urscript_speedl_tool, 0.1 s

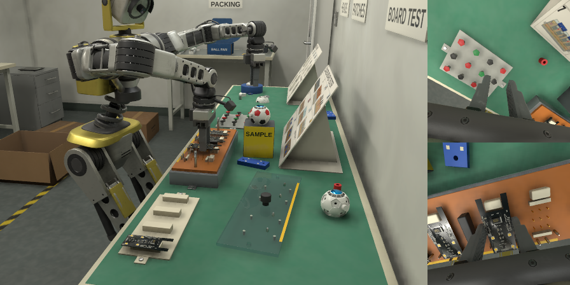R -27 419 1167, 0 100 0, -20 0 -98, 42. L 164 310 1598, 0 100 0, 21 0 -98, 28. Base. Camera 1291, 0 33 94, 100 0 0

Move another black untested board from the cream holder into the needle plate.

speedl(in_tool([0.000, 0.001, 0.020, 0.00, 0.00, 0.00]), a=5) # right
rq_move(172) # right
speedl(in_tool([0.000, 0.000, 0.000, 0.00, 0.00, 0.00]), a=5) # left
rq_move(190) # left
set_base([0.000, 0.000, 0.00])
